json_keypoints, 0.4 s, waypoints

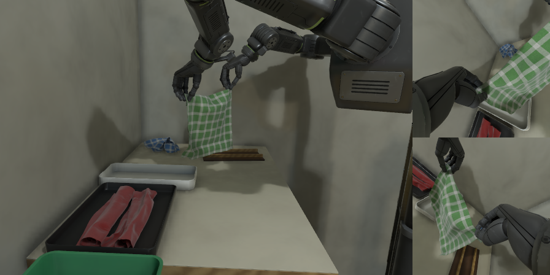R 484 -118 300, 8 0 -100, 92 40 8, 0, tips 14 38 102, 17 49 105, 4 46 104, -11 43 103, -23 44 92. L 521 92 276, 9 1 -100, -97 24 -9, 0, tips 14 -38 102, 18 -49 105, 4 -47 104, -11 -45 102, -23 -47 92. Base. Camera 33 841 373, 48 -85 -24, -87 -50 2
{"right": {"points": [474.3, -117.2, 419.5, 475.1, -121.5, 299.2, 493.4, -113.6, 300.7], "thumb": [14.2, 37.5, 101.6], "index": [17.4, 48.5, 104.9], "middle": [3.6, 46.3, 104.0], "ring": [-10.8, 43.1, 102.6], "little": [-22.8, 44.2, 92.0]}, "left": {"points": [509.9, 91.0, 395.5, 510.9, 94.0, 275.1, 530.2, 89.3, 276.8], "thumb": [13.8, -37.7, 101.8], "index": [17.6, -49.3, 104.7], "middle": [4.0, -47.1, 103.7], "ring": [-10.6, -45.3, 102.2], "little": [-23.4, -46.5, 91.7]}, "base": [0.0, 0.0, 0.000]}

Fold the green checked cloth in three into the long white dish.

{"right": {"points": [471.8, -118.6, 420.7, 472.7, -122.9, 300.4, 491.0, -115.0, 301.9], "thumb": [14.8, 49.0, 96.5], "index": [16.9, 37.8, 100.7], "middle": [4.0, 43.9, 102.4]}, "left": {"points": [507.2, 89.2, 397.0, 508.5, 92.5, 276.6, 527.9, 87.7, 278.4], "thumb": [15.1, -49.4, 96.5], "index": [17.0, -39.8, 101.3], "middle": [4.1, -44.9, 102.8], "ring": [-10.6, -45.8, 102.2], "little": [-23.3, -46.5, 91.8]}, "base": [13.8, 14.8, -0.062]}
